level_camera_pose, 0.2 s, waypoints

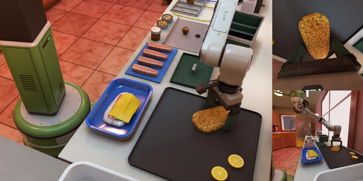R 274 684 601, 0 100 0, -37 -1 93, 94. Base. Camera 1559, 0 69 72, 100 0 0
R568671400500600500463499593094 B500500500

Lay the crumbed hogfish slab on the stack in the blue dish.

R568673400500600500463500593094
